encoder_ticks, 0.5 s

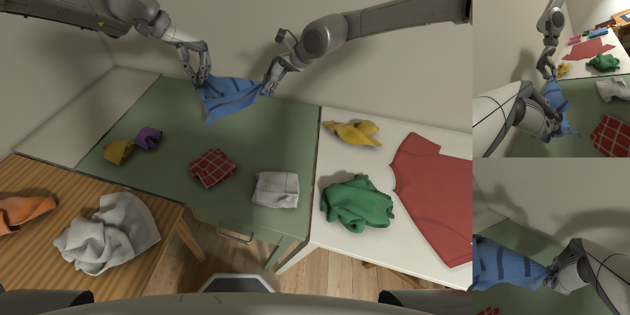R joints 103 53 -117 84 -64 26 -128, 702 -91 991, -16 47 -87, 98 -3 -20, 0, tips 18 46 134, 26 55 136, 7 52 136, -11 51 131. L joints 106 54 -124 80 -10 43 113, 677 111 1044, -14 -8 -99, -35 94 -2, 0, tips 17 -43 135, 25 -53 135, 10 -58 136, -11 -52 131. Torso joints 704. Base. Head 0 53. Camera 131 0 1393, 59 0 -80, 0 -100 0
3218,2656,722,3008,1319,2339,595,0,18,46,134,26,55,136,7,52,136,-11,51,131,3259,2658,639,2953,1939,2542,3331,0,17,-43,135,25,-53,135,10,-58,136,-11,-52,131,704,0,0,2048,2048,2655

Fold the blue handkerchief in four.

3356,2593,706,2960,1371,2586,564,0,23,84,113,18,31,124,5,40,129,-11,51,131,3235,2680,617,2987,1952,2471,3389,0,23,-83,113,19,-30,124,6,-43,129,-11,-51,131,704,0,0,2048,2049,2655
